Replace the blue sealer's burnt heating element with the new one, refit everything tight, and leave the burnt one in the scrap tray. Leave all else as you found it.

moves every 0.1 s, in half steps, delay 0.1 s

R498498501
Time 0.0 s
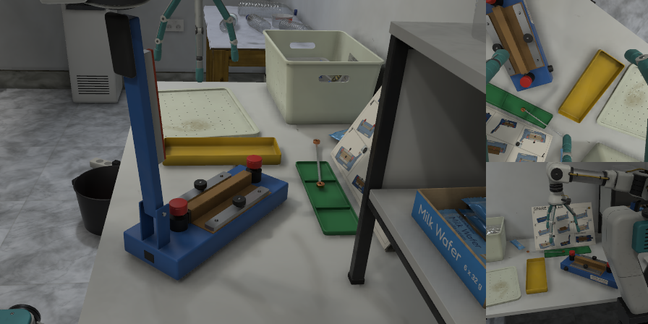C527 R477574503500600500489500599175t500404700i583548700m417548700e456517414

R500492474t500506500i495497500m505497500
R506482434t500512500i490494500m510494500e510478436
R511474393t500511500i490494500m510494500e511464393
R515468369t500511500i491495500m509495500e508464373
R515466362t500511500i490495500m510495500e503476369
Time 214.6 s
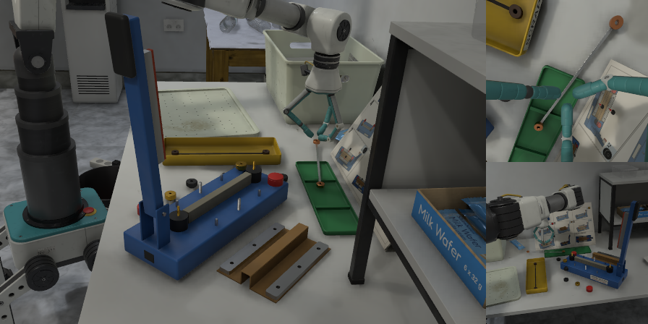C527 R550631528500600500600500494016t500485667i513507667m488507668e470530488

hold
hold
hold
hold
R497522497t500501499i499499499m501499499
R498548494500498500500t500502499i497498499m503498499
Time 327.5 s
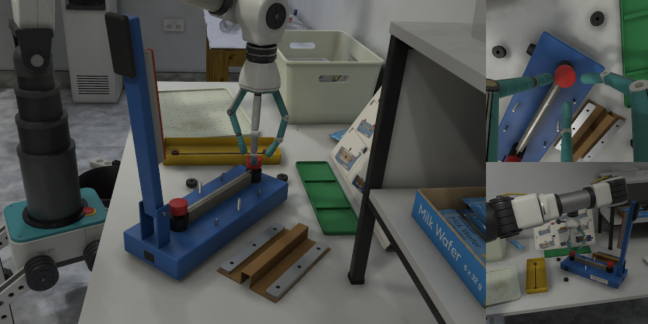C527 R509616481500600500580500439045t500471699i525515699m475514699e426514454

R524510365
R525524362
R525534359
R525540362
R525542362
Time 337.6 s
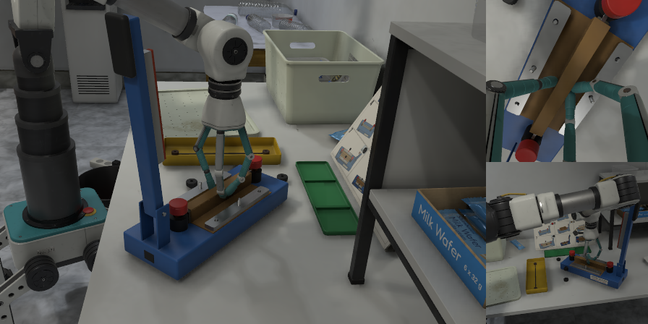C527 R492627462500600500579500438017t500478699i507510697m494510696e410511450

Rt500498500i502500500m498500500
Rt500498500i503501500m498500500
Rt500494500i509503501m492503501
Rt500493500i516505502m483505502
Rt500496500i513504502m483505502
Rm490502502
R497494500499498498500i503500501m497500501
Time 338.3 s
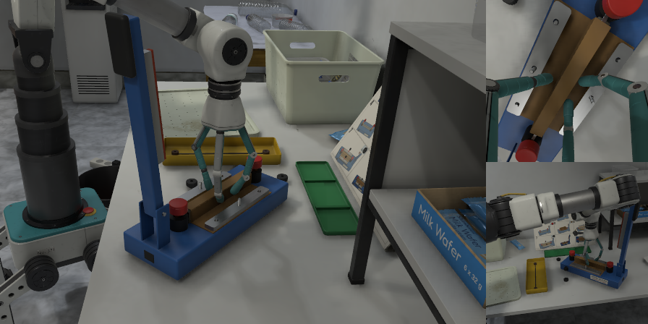C527 R491628462500600500579500438043t500470699i522515698m478515698e410511450

R498480501499486498500
R497466505500472500500
R489456519500460500500
R479458535500454500500
R470468552500452500500
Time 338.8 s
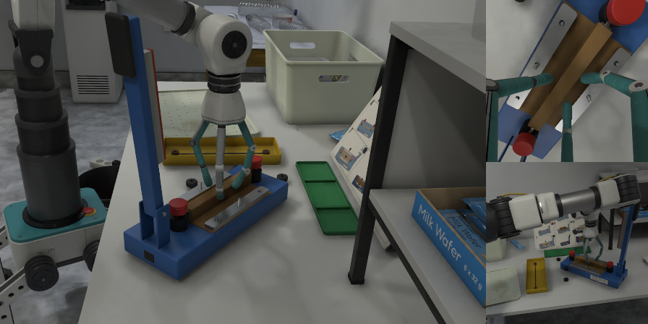C527 R491624462500600499585500448046t500470699i525515699m475515699e409510450

R465482565500452500500e486496499
R461492573500452500500e492500499
R461500575500452500500e494500499
R460502578501452502500
R459506577501452502500
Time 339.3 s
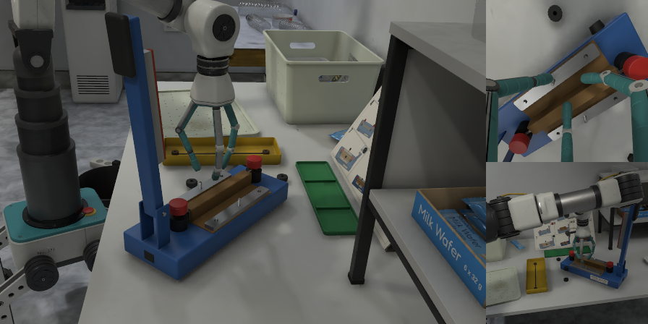C527 R485621474500600499597499478046t500470699i525515699m475515699e405508449

R461512575501452502500
R461522573500452500500
R463534569500452500500e523508502
R466544563500452500500e532514505
R470552558500452500500e538514505
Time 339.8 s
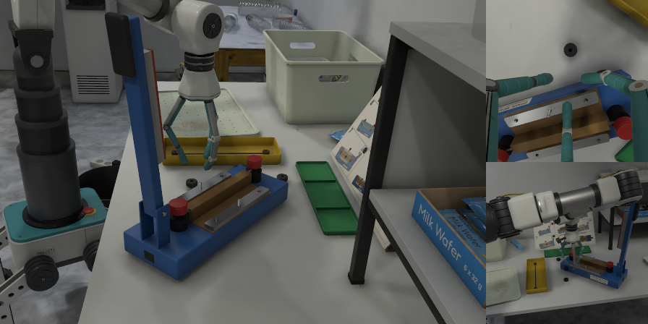C527 R478624488500600499599500510046t500470699i525515699m475515699e407507450

R473556550501454502500e541516506
R479542535501466502500
R488524520
hold
hold
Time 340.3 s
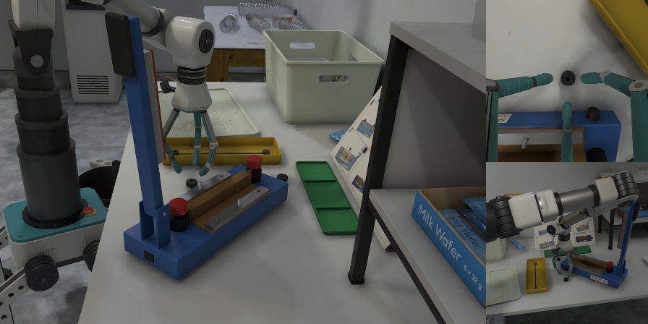C527 R474633497499600499593501537046t500470699i525515699m475515699e413509451

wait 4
R500498500
R502498499
hold
hold
hold
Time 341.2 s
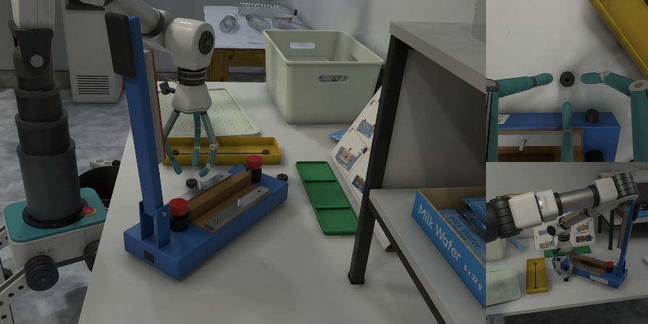C527 R474634497499600500593501537046t500470699i525515699m475515699e413510451

R497508503499500498500t500502500i498499500m502499500
R497516503t500504500i496497500m504497500
R496528501
R497532503t500499500i500499500m500499500
R497538503t500504500i494497499m506497499
R497538503t500501500i499500500m501500500
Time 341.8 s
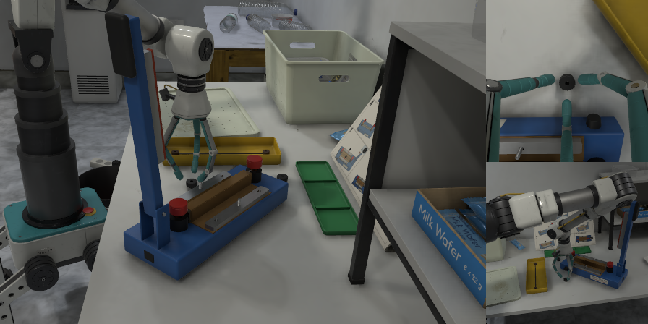C527 R474638497500600499593500537039t500473699i522512699m478512699e416510451

R498528501t500503500i495498499m504498499
Rt500500501i502501501m498501501
R497504500
hold
hold
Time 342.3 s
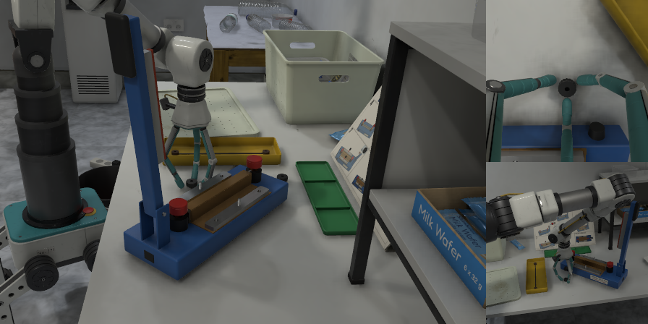C527 R474643497500600499593500537035t500476700i520512700m479512700e419512452

hold
Rt500506500i495497500m505497500
hold
Rt500506500i495497500m505497500
Rt500506500i495497500m505497500
Rt500506500i495497500m505497500
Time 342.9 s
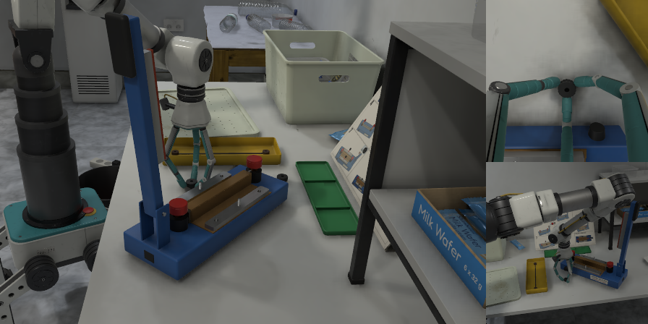C527 R474643497500600499593500537023t500482700i516509700m484509700e419512452

Rt500503499i496498499m503498499
Rt500507497i491495496m509495496
Rt500511496i486492494m514492494
Rt500512496i485491494m515491494
Rt500511496
hold
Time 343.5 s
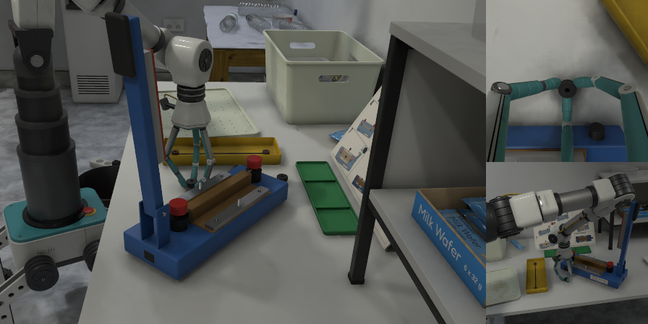C527 R474643497500600499593500537019t500484700i514508700m486508700e419512452

hold
R499480498500484500500
R500460497500468500500
R499442493500456500500
R500434487500450500500e461478493
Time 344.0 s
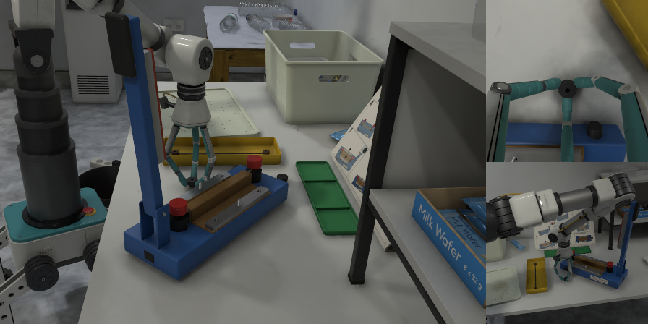C527 R474641497500600499590500543019t500485699i514508700m486508700e418511452

R500432484500448500500e458478493
R504432479500448500500
R506436469500448500500
R507442461500448500500
R509450454500448500500
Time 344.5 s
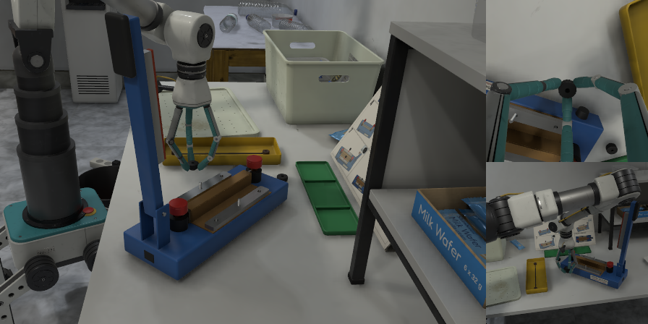C527 R475628494501600500570500571019t500485699i514508700m486508700e410506450

R511456447498448501500
R512466442498448501500e476488499
R514474437498448501500
R514484435500448500500
R516490433500448500500
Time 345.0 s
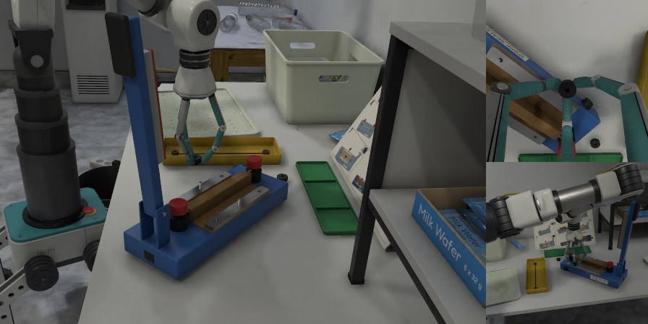C527 R477621483500600499541500591019t500485699i514508700m486508700e404502450

R514500435499448498500
R513508443499450498500
R507510461497464500500
R504506479
hold
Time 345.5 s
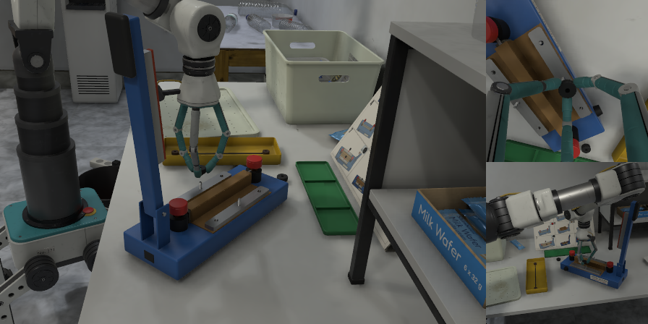C527 R480621471501600500509500600019t500485699i514508700m486508700e402500450

hold
hold
hold
R498506501502498499500
R498512501503498500500
R498516501
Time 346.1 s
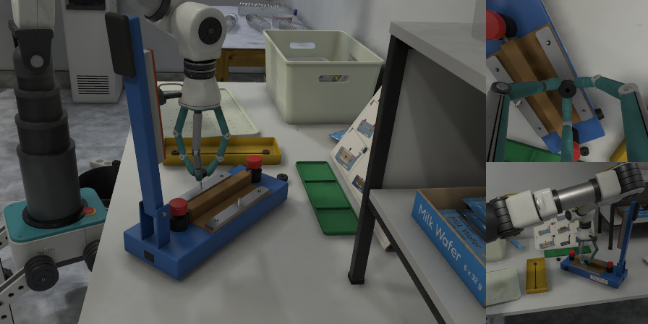C527 R480622470501600499505501600019t500485699i514508700m486508700e403501450

R498516501t500510497i485491494m515492494e512516498
R498518501
R498520501
R498518501
R498514501
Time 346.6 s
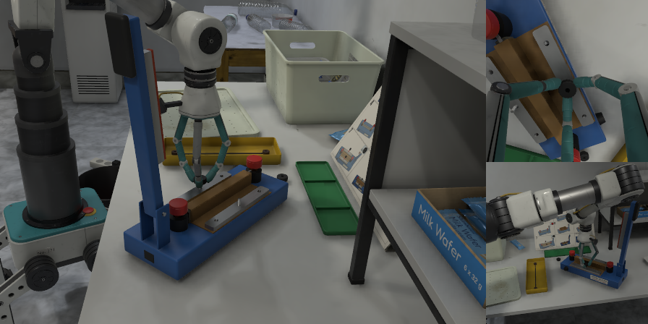C527 R480626470500600500505500600019t500485699i514508700m486509699e404502450

hold
R497502503
hold
hold
R497500503500520500500
R497500503500544500500
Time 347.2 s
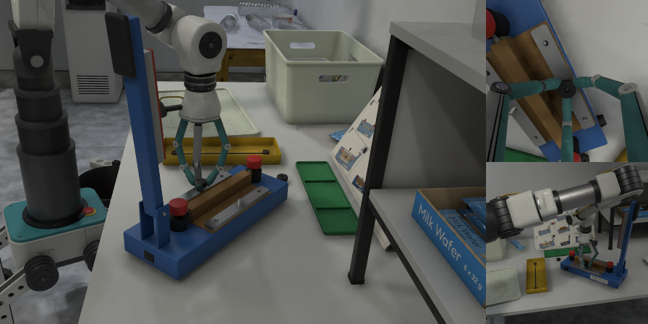C527 R480627470500600500505500600019t500484699i514508699m486508699e405503450

R497500503502580499500
R497500503502610499500e502510499
R497500503501634502500i484493494
R497500503501644502500e500516497
R497500503501648502500
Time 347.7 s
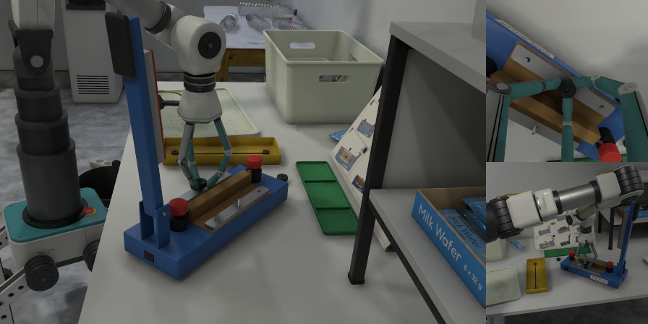C527 R480627470501600500562499579019t500484699i514508699m486509699e405503450

R498500504500648500500
R498500504500650500500t500510497m514491494e500512497
R498500504500650500500
R498500504503650500500
R498498504503650500500e502514499
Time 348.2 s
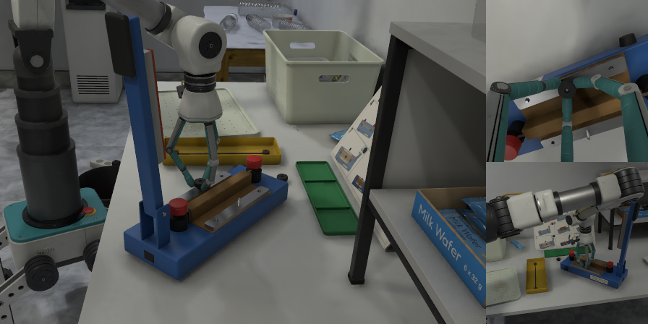C527 R480627470500600500600500491019t500484699i513508699m486509699e404505450

R498498504503650500500
R498498504500650500500e497518497
R498500504500648500500
R500500503500648500500
R500500503500648500500
